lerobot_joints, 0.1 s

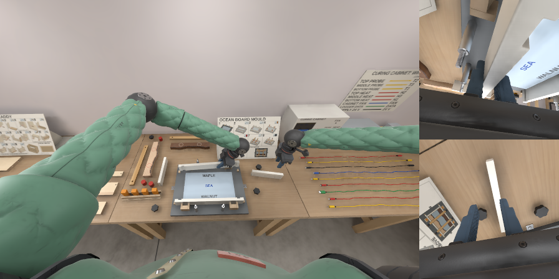R joints 95 66 -128 116 -105 59 -29, 611 -410 141, 0 0 -100, -99 13 0, 33. L joints 82 6 -119 93 80 -93 6, 630 -61 95, -1 54 -84, -100 -6 -2, 16. Torso joints 931. Base. Head 0 46. Camera 147 -8 830, 69 0 -72, 0 -100 0
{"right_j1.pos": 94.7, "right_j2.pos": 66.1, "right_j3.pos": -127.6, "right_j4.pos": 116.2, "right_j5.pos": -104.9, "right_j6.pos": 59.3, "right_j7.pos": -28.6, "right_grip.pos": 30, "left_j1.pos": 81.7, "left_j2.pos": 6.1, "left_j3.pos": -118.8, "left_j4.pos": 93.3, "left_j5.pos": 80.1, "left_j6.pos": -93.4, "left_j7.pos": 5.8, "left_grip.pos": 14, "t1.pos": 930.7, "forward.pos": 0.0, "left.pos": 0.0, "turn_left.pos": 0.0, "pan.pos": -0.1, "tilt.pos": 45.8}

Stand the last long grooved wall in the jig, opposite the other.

{"right_j1.pos": 94.7, "right_j2.pos": 66.1, "right_j3.pos": -127.6, "right_j4.pos": 116.3, "right_j5.pos": -105.0, "right_j6.pos": 59.3, "right_j7.pos": -28.4, "right_grip.pos": 30, "left_j1.pos": 81.3, "left_j2.pos": 5.1, "left_j3.pos": -119.7, "left_j4.pos": 92.1, "left_j5.pos": 80.3, "left_j6.pos": -94.5, "left_j7.pos": 3.3, "left_grip.pos": 0, "t1.pos": 930.9, "forward.pos": 0.0, "left.pos": -0.1, "turn_left.pos": 0.0, "pan.pos": 0.0, "tilt.pos": 45.6}
